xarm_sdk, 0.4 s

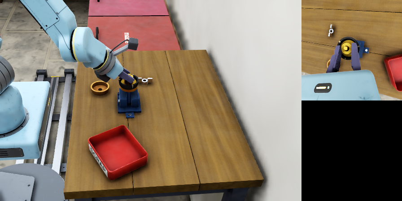R 470 -65 108, 67 23 -71, 32 -95 -1, 25. Camera 431 -836 666, 10 76 -64, 99 -10 4
arm.set_servo_cartesian([470.1, -65.4, 107.7, -179.3, -45.0, 18.0])
arm.set_gripper_position(294)

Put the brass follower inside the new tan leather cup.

arm.set_servo_cartesian([470.2, -65.4, 130.0, -179.3, -44.9, 18.0])
arm.set_gripper_position(212)
